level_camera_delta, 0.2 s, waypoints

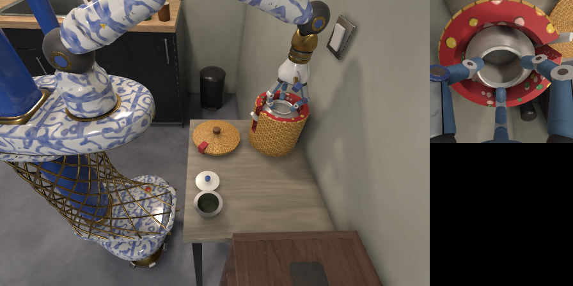R 239 420 579, -2 100 0, -77 -2 64, 58, tips 0 -36 145, 34 19 146, -32 18 146. Base. Camera 591, 3 73 68, 100 -4 0

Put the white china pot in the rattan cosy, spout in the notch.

R500514500500500498485t500521493i471484487m528485488 B500500500
